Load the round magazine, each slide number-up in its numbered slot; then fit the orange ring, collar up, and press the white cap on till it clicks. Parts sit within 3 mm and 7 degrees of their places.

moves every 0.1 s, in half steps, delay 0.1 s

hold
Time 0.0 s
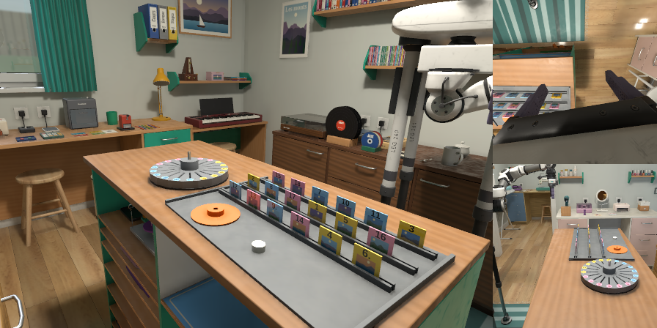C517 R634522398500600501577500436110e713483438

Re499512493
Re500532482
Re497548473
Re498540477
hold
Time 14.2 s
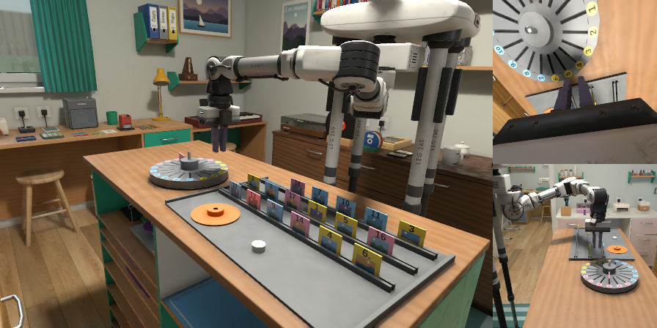C517 R486557474500600500583500556014e568494427

R585510427
R579516432499496499500
R564524446
R546532462
R524532479
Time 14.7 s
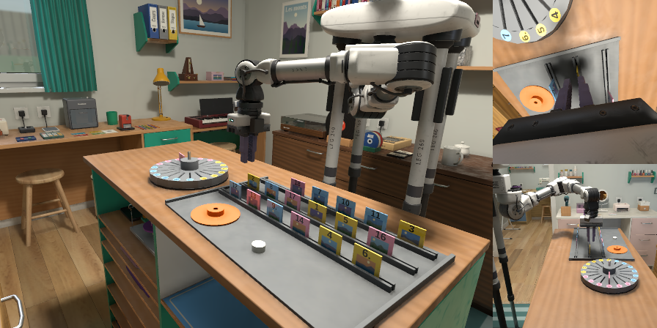C517 R505561458499600500581501559014e590496421

R510526491
R501514499
R500504500500498500500
hold
hold
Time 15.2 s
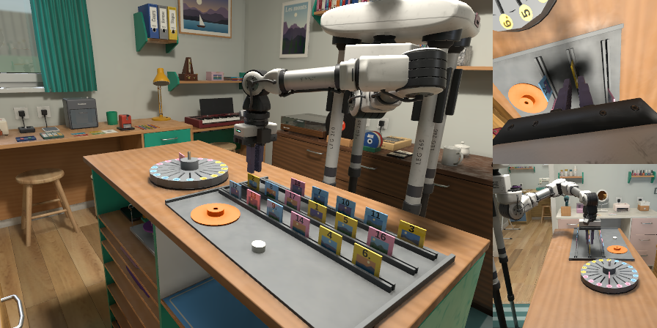C517 R507565456500600500580500560014e591498421

hold
R499516501
R497532503
R497536503
R500528500
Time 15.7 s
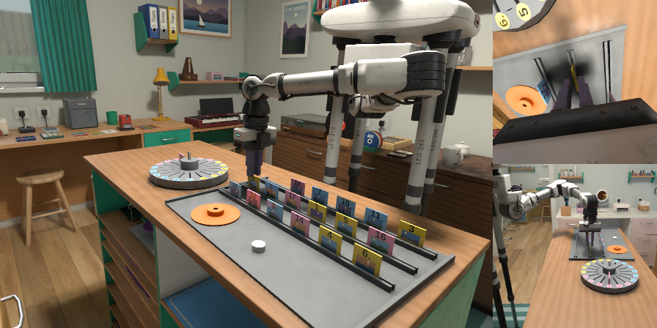C517 R507570456500600500580500560014e590500420

R500514500
hold
hold
R500500500500500500486
hold
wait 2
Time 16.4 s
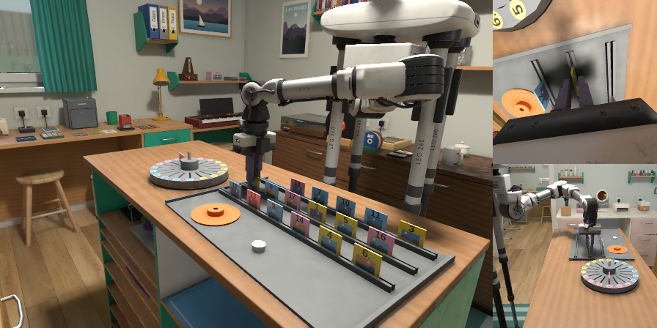C517 R507572456500600500580500560013e590501420

hold
hold
R500500500
R500496500
R500490500
R500474500
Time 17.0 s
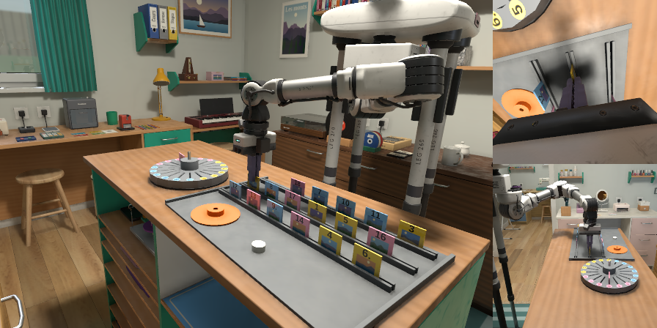C517 R507571456500600500580500560002e590501420

R499458501
R494436505500494500500
R491424514501486499500
R482430522501474499500
R477446528500464500500
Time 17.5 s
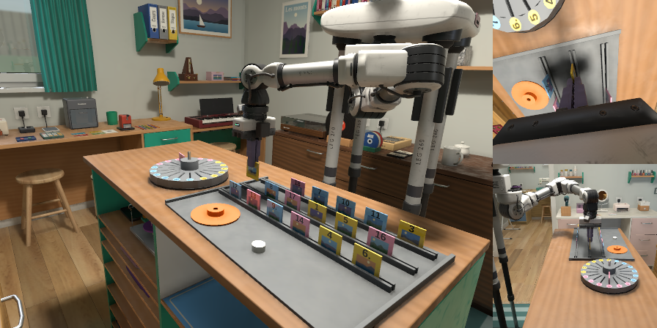C517 R506557458500600500576500565002e589493422

R472462535500458500500e462480512
R469472538500458500500e457504506
R468480542501458501500e453508507
R465486542501458501500
R466488543500458500500e452492516
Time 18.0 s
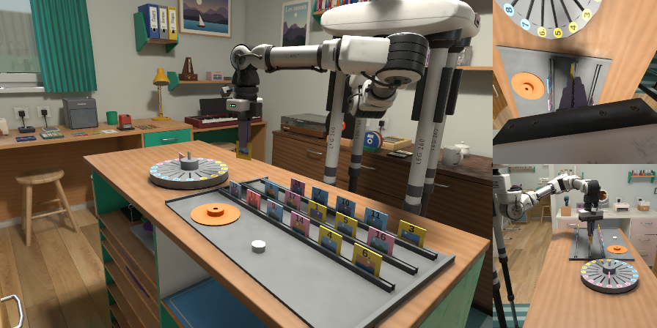C517 R498549467500600500549500587002e578491425

R466494543500458500500e447512513
R464496543500458500500e450512513
R464500543501458501500e451500520
R465500545500458500500
R466502546500458500500
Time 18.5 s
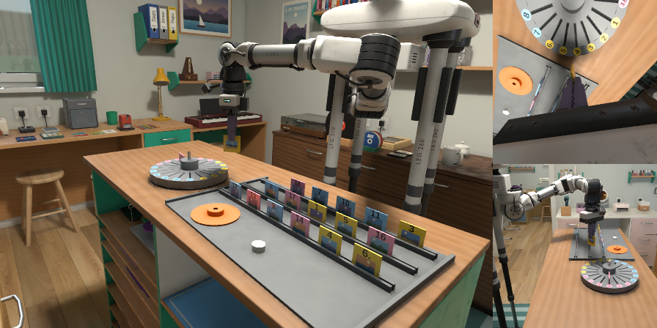C517 R490548478500600500514500599002e565491430

R465502545501458501500e452498524
R465504545501460501500e449520518
R464508543501460501500e449520521
R463514546500460500500e450508528
R462526547500468500500e450508531
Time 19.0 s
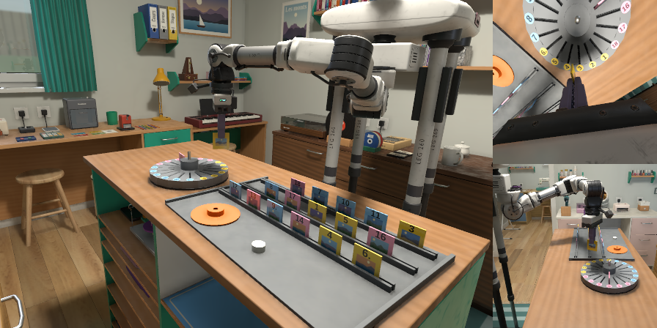C517 R481549489500600500479500598002e553492436

R463538546500478500500
R476554530
R488558513501496501500
R498550504
R500534500500500500500
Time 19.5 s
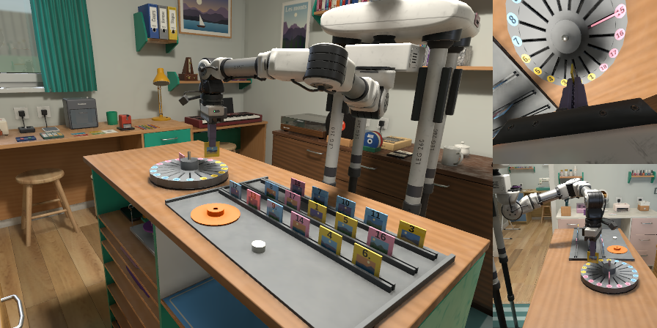C517 R475561497500600500465500594002e545497439

R501516499
hold
hold
hold
hold
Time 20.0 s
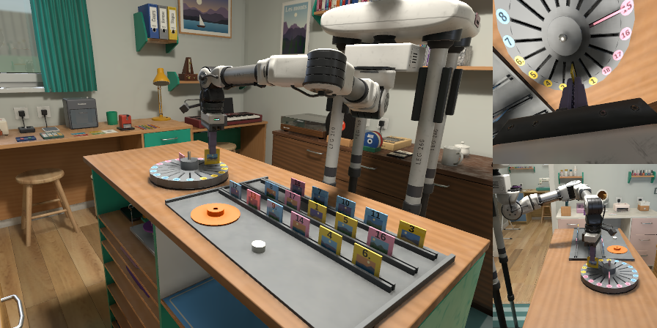C517 R475564497500600500466500594002e545498439

R500506500
R500512500
R500520500
R500522500
R500522500
R499522499
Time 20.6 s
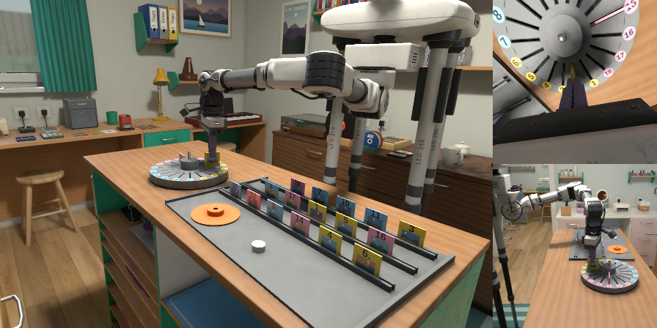C517 R475568497500600500466500594002e545500439

R500518500
R500516500
hold
hold
hold
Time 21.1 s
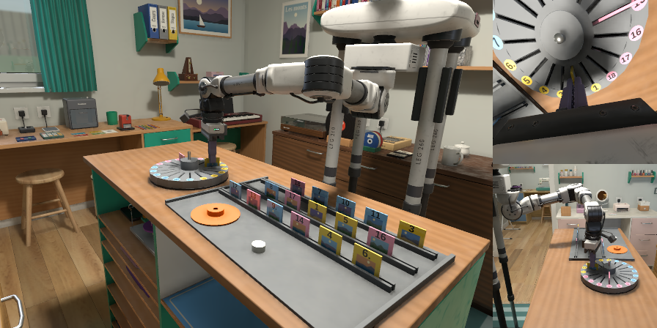C517 R475571497500600500466500594002e544502439

hold
R500500500500500500512
hold
hold
hold
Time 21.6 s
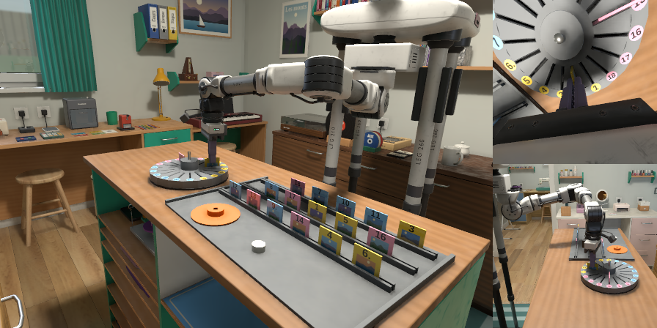C517 R475571497500600500466500594002e544502439

hold
hold
R500498500
R500494500
R500484500
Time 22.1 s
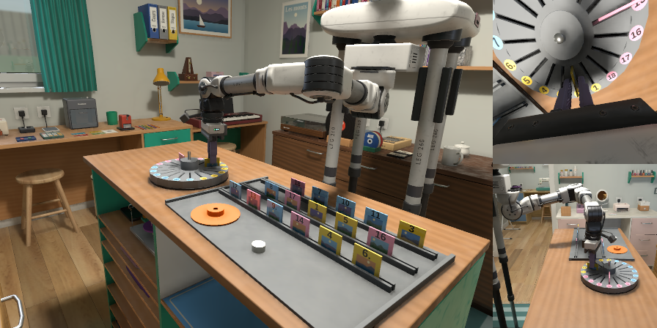C517 R475571497500600500466500594014e544502439

R500468500
R503454489500504500500
R510448469500512500500
R517454453500522500500
R520468447500532500500
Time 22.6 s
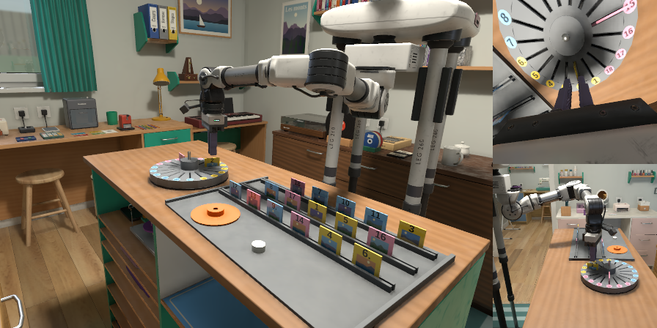C517 R476562493500600500471500596014e549497437

R520480445500538500500
R520488445500540500500
R520492445500542500500
R520496445499542499500
R520498445499542499500
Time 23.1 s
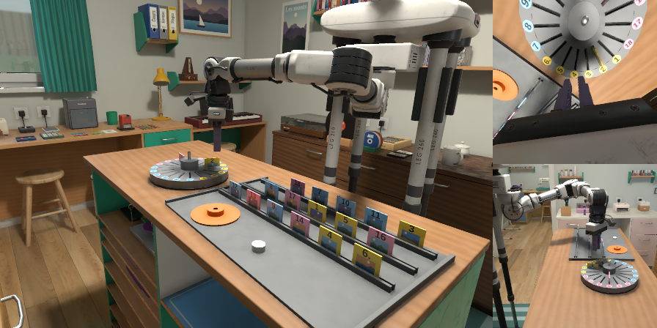C517 R481557479500600500504500600014e559498430

R520498445500542500500
R522500443500542500500
R522500443499540501500
R520500445499540501500
R520502445500542500500
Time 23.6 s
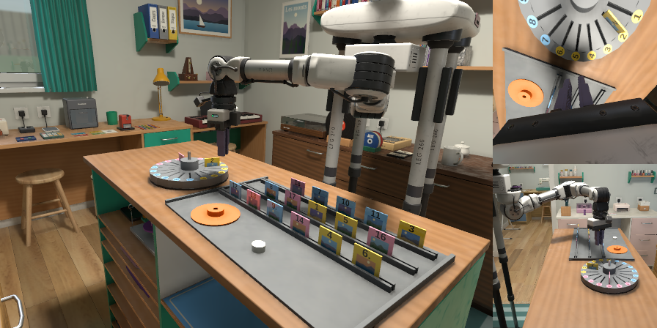C517 R486557465499600500539500592014e569501425

R519504443499542499500
R519504443499542499500
R522504443499540499500
R523508442500540500500
R522516443500536500500
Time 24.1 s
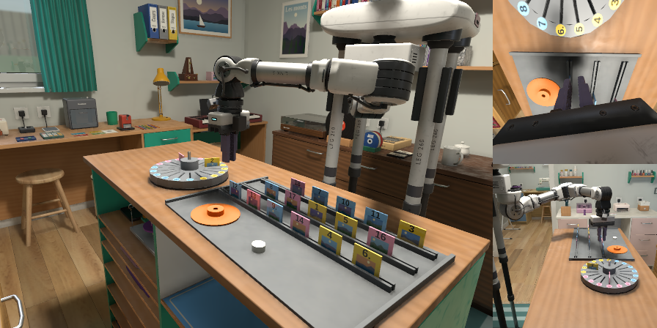C517 R491558451500600500569500573014e578504421

R520526445500528500500
R517532456499516499500
R508530476
R502520493499502501500
R500510500
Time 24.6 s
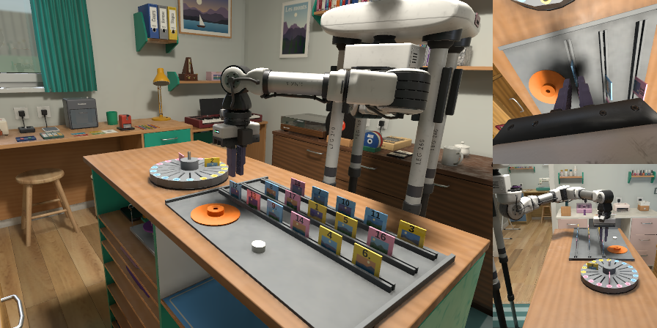C517 R495564441500600500580500560014e584508420

R500504500500500500500
hold
hold
R499516501
R499530501
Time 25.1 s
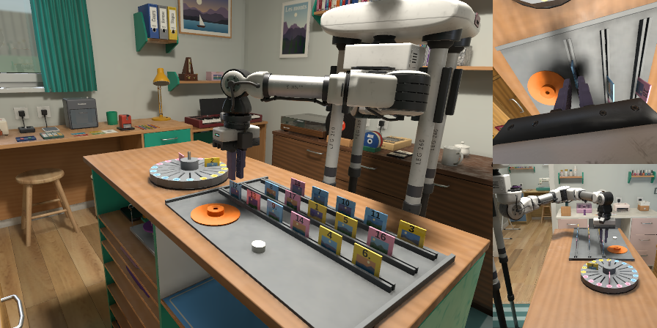C517 R495565441500600500580500560014e583509419

R499536501
R499528501
hold
R500504500
R500500500
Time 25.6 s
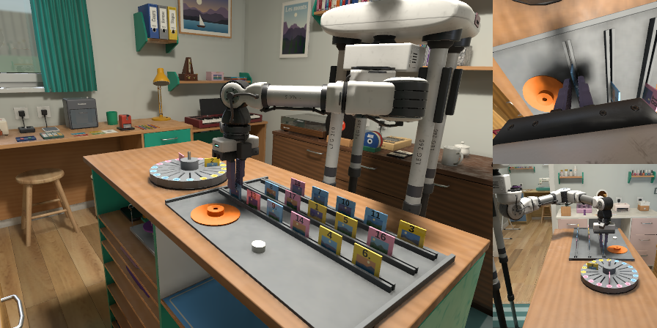C517 R495571441500600500580500560014e583511419

R500500500500502500486
hold
hold
hold
R500498500
R500494500
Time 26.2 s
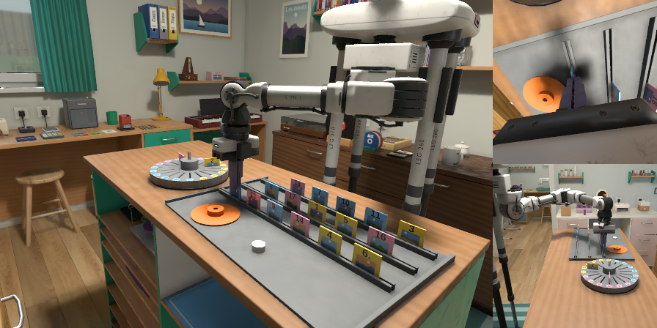C517 R495572441500600500581500559002e583511419

R500482500e500500500
R500466500
R496444504500496500500
R485420513500492500500
R467414529500484500500
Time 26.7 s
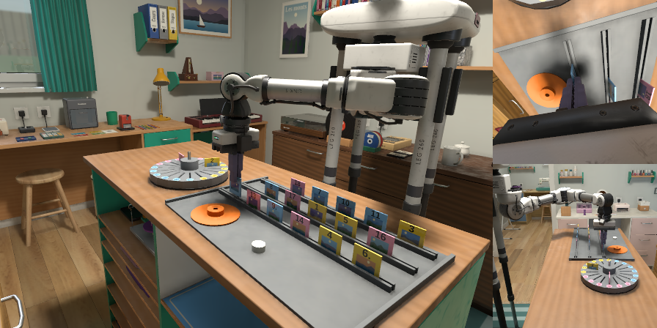C517 R494563442500600500580500561002e582507420

R448426547500472500500
R433448560500462500500
R424468568500458500500
R421484570500458500500
R419494572501458501500
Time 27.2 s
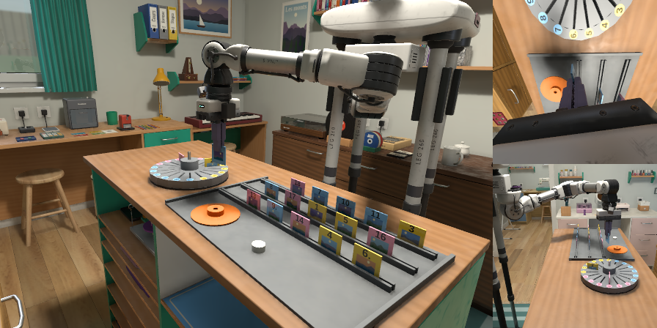C517 R480549455501600500560500580002e563499428

R418498570501458501500
R420500569501458501500
R421500570500458500500
R421502570499458501500
R419506572499458501500
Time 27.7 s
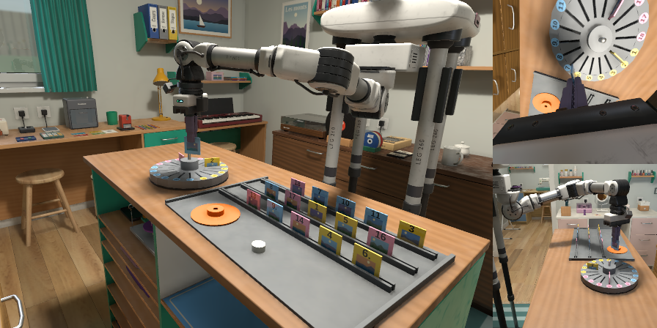C517 R460548473501600500527499596002e542497442

R418512570500460503500
R424522568501468501500
R436534557500480500500
R455548540500490500500
R476558518
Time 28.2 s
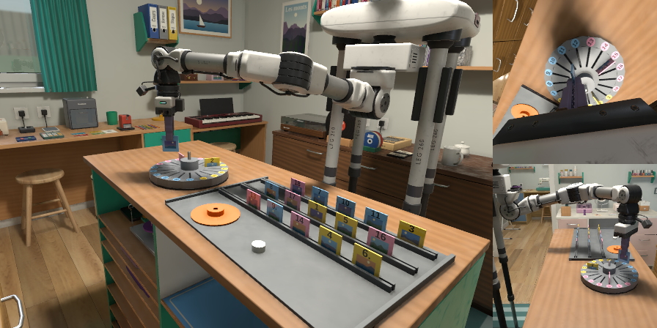C517 R441553489501600500500500600002e526502459

R493556504
R499542499
R500524500
R501510501
hold
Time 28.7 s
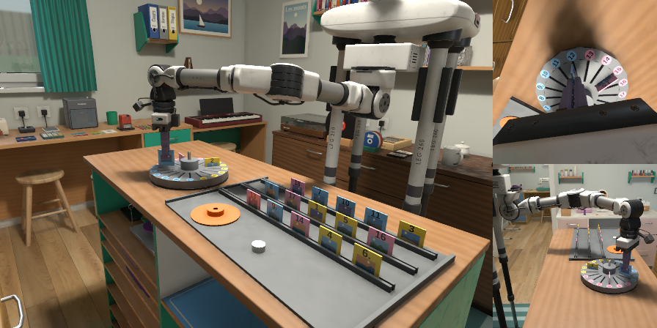C517 R439564490500600500500500600002e525506459

R500500500
hold
hold
R499504501
R499510501
R499518501
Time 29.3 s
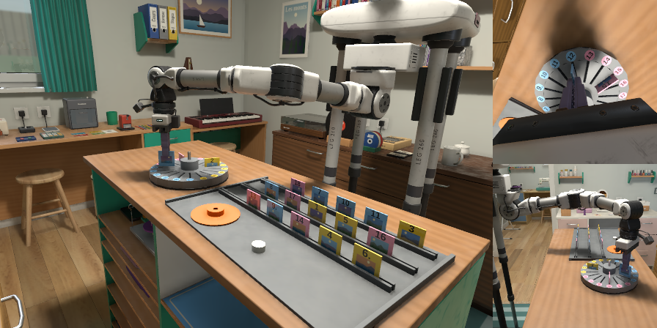C517 R439565491500600500500500600002e525507459

R499522501
R500524500
R500522500
R501518499
R500514500
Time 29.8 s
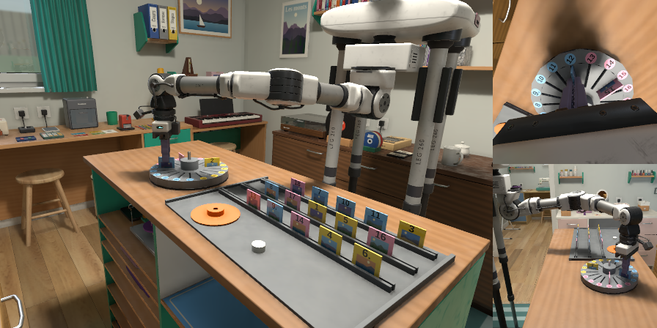C517 R439570491500600500500500600002e524509459

R500508500
hold
hold
hold
hold
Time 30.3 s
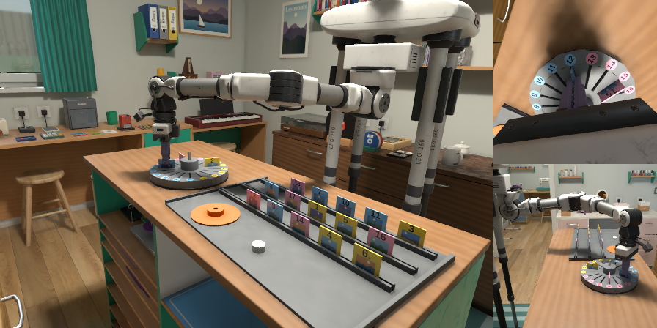C517 R439571491500600500500500600002e524510459

hold
hold
R500502500500500500512
hold
hold
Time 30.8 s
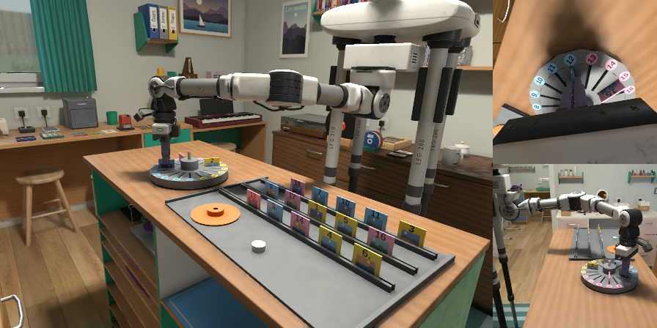C517 R439571491500600500500500600002e524510459

hold
hold
hold
hold
R500496500
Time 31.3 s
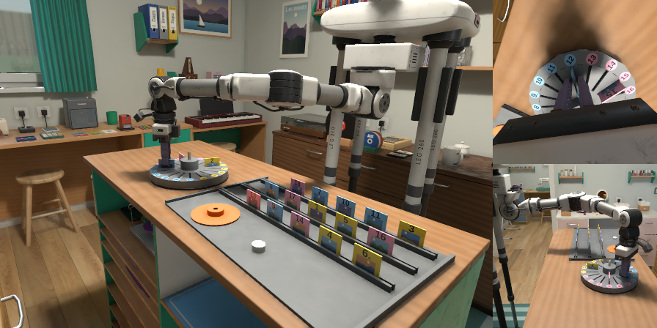C517 R439571491500600500500500600014e524510459

R500492500
R500478500
R501464499
R513450491500502500500
R532446479500504500500
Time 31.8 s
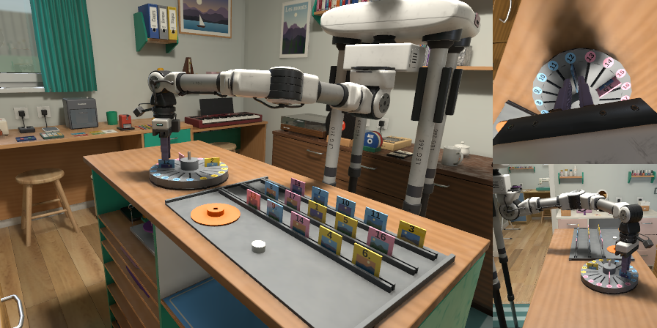C517 R440565490500600500500500600014e525506458

R560452462500514500500
R582466448500524500500
R597482438500534500500
R601490436500538500500
R603496438499540499500
